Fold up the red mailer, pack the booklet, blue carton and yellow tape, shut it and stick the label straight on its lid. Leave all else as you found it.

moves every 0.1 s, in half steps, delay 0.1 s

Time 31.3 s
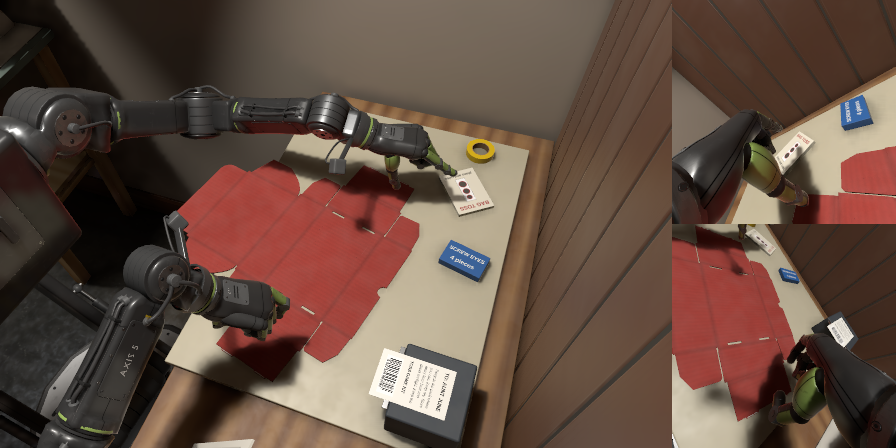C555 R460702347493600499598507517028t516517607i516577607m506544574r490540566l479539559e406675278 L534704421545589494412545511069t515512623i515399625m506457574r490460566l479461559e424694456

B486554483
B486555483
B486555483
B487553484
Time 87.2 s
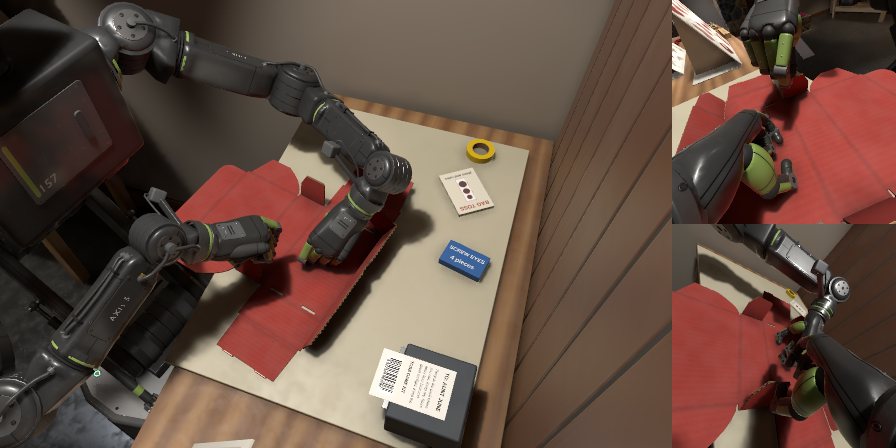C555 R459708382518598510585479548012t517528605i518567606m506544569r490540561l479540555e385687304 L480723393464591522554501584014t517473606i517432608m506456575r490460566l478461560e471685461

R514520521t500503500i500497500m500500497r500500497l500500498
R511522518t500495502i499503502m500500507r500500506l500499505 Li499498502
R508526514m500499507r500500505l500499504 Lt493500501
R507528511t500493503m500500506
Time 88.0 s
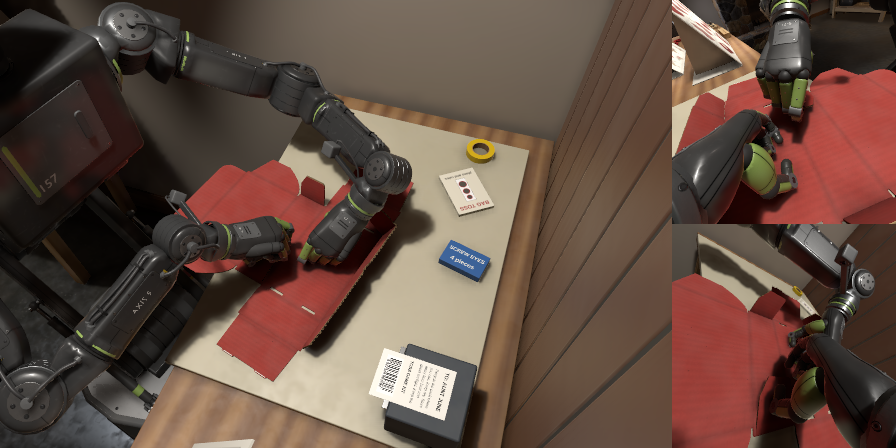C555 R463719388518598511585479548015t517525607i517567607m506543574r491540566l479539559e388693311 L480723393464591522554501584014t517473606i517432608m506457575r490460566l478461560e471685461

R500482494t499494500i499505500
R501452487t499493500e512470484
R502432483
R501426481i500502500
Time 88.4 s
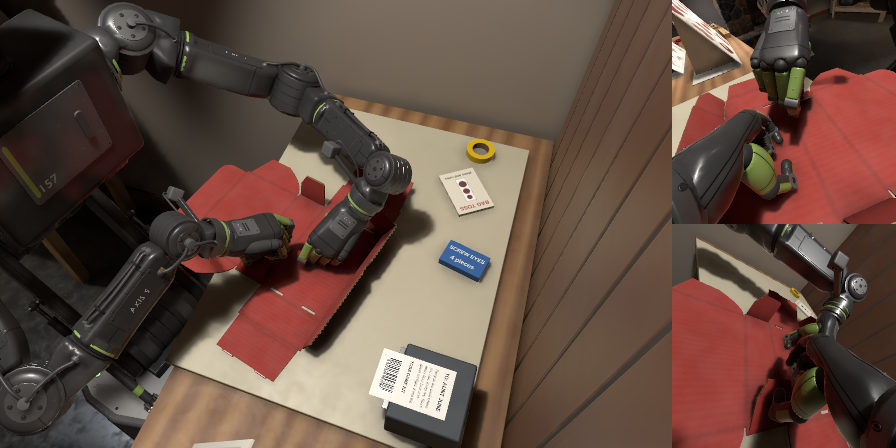C555 R463715387518598510585479548022t517520607i517571607m506543574r490540566l479539560e389690310 L480723393464591522554501584014t517473606i517432608m506457575r490460566l478461560e471685461

R513440470501496496500t498493505i498512509 Lt494500501i499499502
R529464455503490489500t499488513i498522517
R541482444504484484500t501481516i499517515
R544486441504482484500t502486511
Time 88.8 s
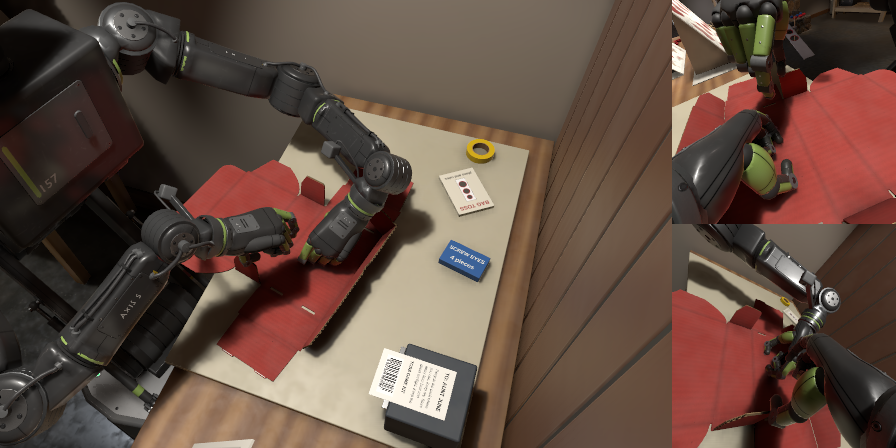C555 R467702380523596513581474552042t515509617i514590622m506543574r490540566l478539560e389684305 L480723393464591522554501584014t517473606i517433608m506457575r490460566l478461560e471685461

R544486441506484482500i501503502
R545486443506484482500t499497501
R544486441504484482500
R546486440504484482500t498499500 Lt494499500
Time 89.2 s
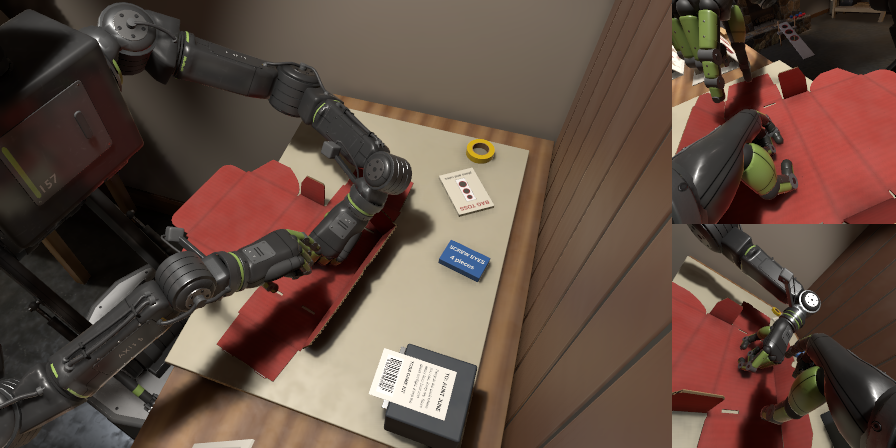C555 R477699368533592519570462561057t516498625i515596626m506543574r490540566l478539560e385680300 L480723393464591522554501584014t517474606i517433608m506457575r490460566l478461560e471685461

R546486440506484482500
R545486443506484482500 Li499499501
R543490445504484482500
R545496445504484482500
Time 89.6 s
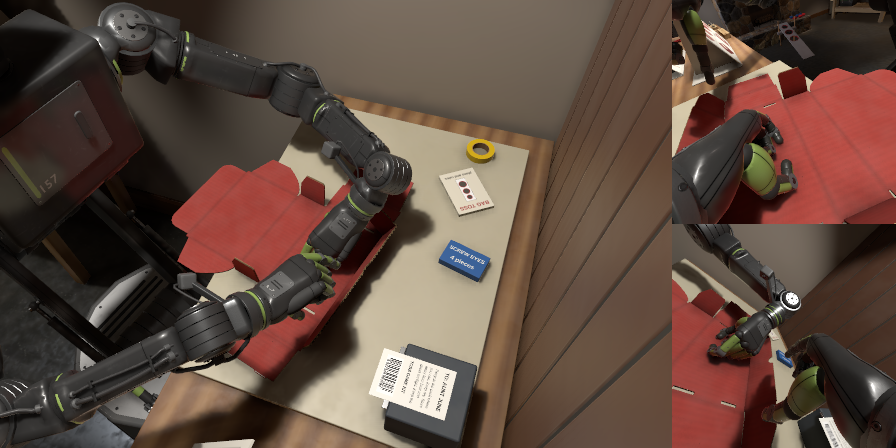C555 R487696355542587527557451567057t515497624i515596626m506543574r490540566l478539560e385680300 L480723393464591522554501584014t517474606i517433608m506457575r490460566l478461560e471685461

R535498460503488487500 Lt494499501
R514500484
hold
R499500498
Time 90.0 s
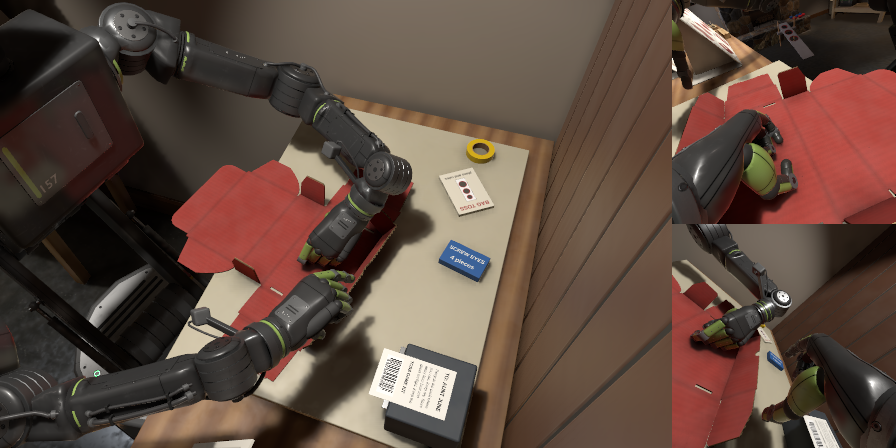C555 R492695349546583532548446569057t515497624i515596626m506543574r490540566l478539560e388682304 L480723393464591522554501584014t517473606i517433607m506457575r490460566l478461560e471685461

Lt495498501i499500502
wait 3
Lt495498500
R502500499
hold
hold
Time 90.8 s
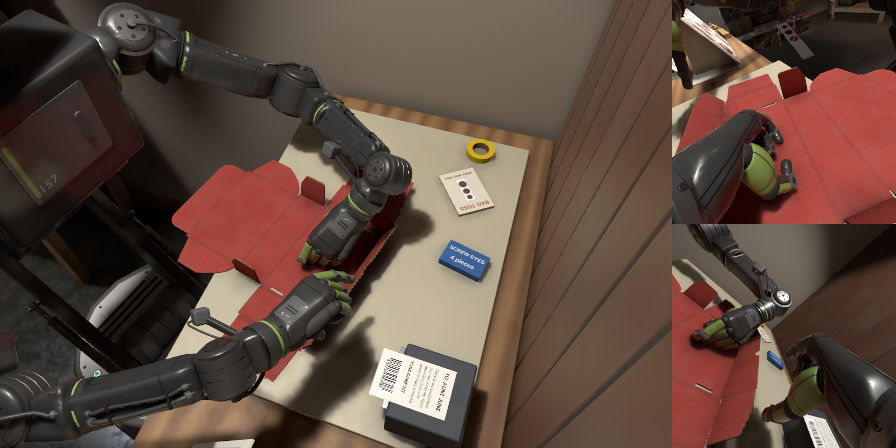C555 R492695349547583531548447569057t515497624i515596626m506543574r490540566l478539560e388682304 L480723393464591522554501584014t517473606i517433608m506457575r490460566l478461560e471685461

R499504498
R503528495
R507552494
R505556497
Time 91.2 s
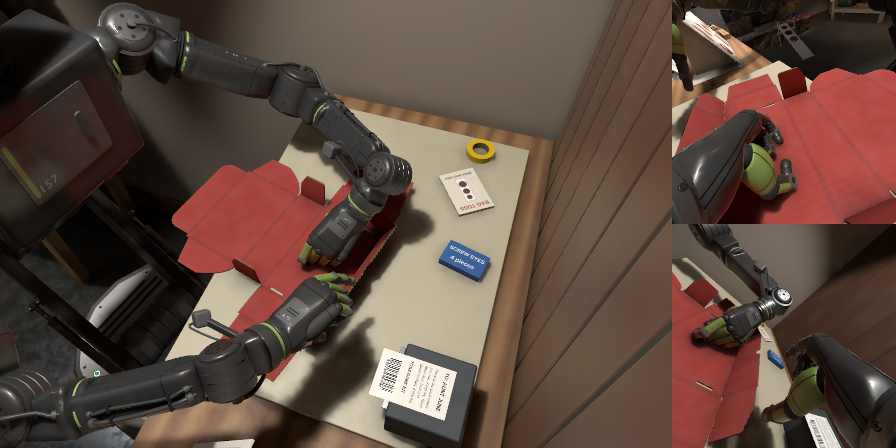C555 R493698348547583531549447569057t515497624i515596626m506543574r490540566l478539560e388683304 L480723393464591522555501584013t517473605i517433608m506457575r490460566l478461560e471685461

R498546501 Lt496499501
R475528509e475516492
R455514516e459512478
R455502518500504500500e458508476
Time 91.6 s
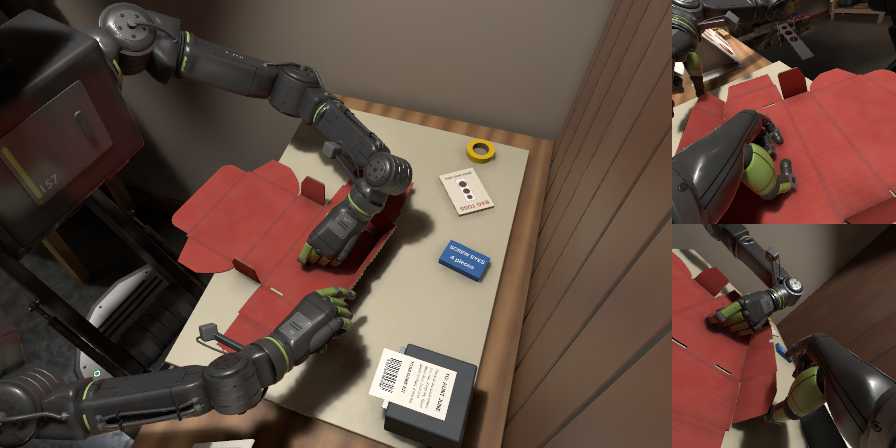C555 R492707349547583531548446569057t515497624i515596626m506543574r490540566l478539560e386688306 L480723393464591522555501584013t517473605i517433608m506457575r490460566l478461560e471685461

R468498519502508499500e466504480
R477494523502514499500e473500482 Lt497499501i499499502
R481492524501518498500e475496482
R487490528501518498500 Lt497500501
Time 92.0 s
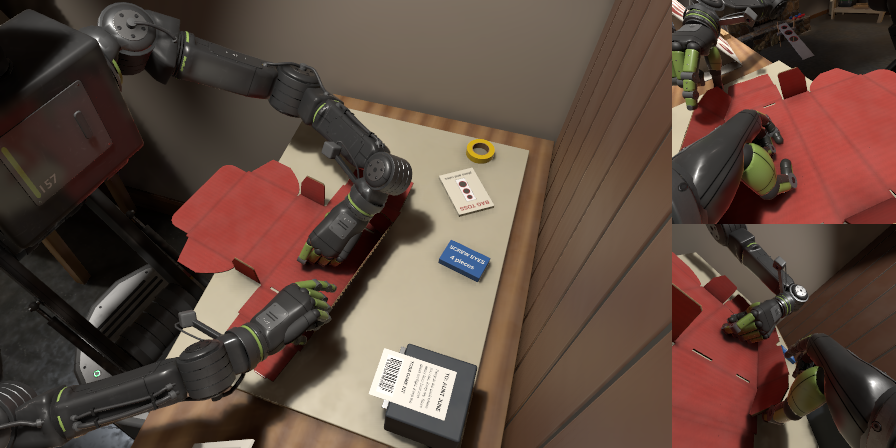C555 R484707352549582529552446566058t514497624i515596626m506543574r490540566l478539560e378689301 L480723393464591522555501584013t517473606i517433608m506457575r490460566l478461560e471685461

R491490529503518497500t502501500
R496492532503518497500
R500494533504518499500 Lt497500502
R507494533504518499500
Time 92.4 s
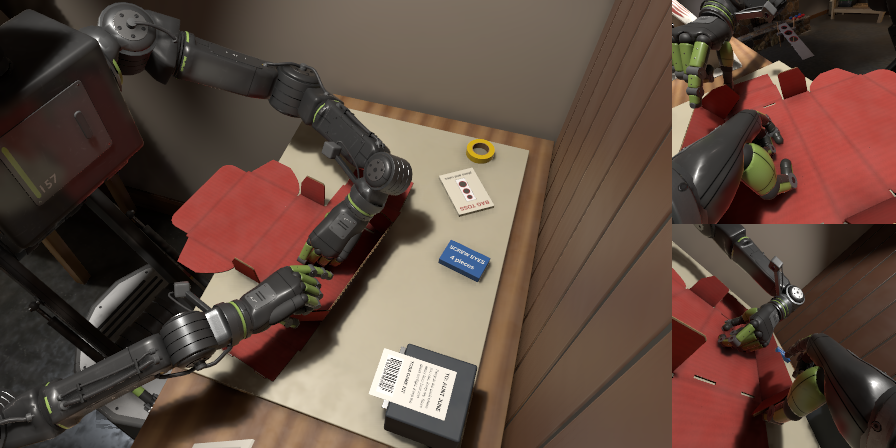C555 R482705358554581523560444557057t514497624i515596626m506543574r490540566l478539560e375689300 L480723393464591522555501584013t517473606i517433608m506457575r490460566l478461560e471685461

R513496532501518498500
R518496530501520496500 Lt498500502
R524498527501520498500
R526500522503520497500
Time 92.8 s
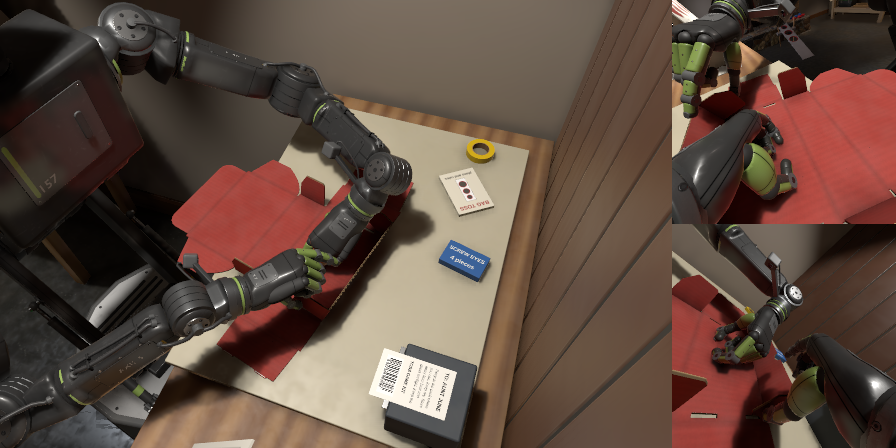C555 R484704365558580517566442548058t515497624i515596626m506543574r490540566l478539560e377698308 L480723393464591522555501584013t517473606i517433608m506457575r490460566l478461560e471685461

R529502517501520498500 Li499498502
R533502514501520496500t502501501 Lt498501502
R536504509501518496500
R536506505501516498500
